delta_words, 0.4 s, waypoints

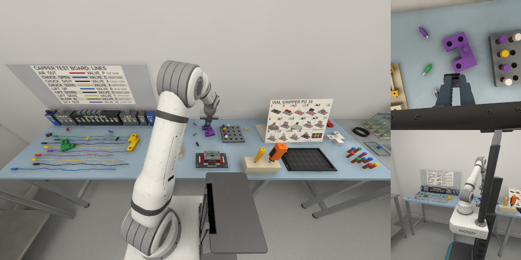R 84 589 640, 1 96 28, 100 0 -3, 11. Base. Head -90 46. Camera 737, 0 72 70, 100 0 0

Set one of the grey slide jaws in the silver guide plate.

R right 36 down 2 near 147 ccw 1 close 11 E501500
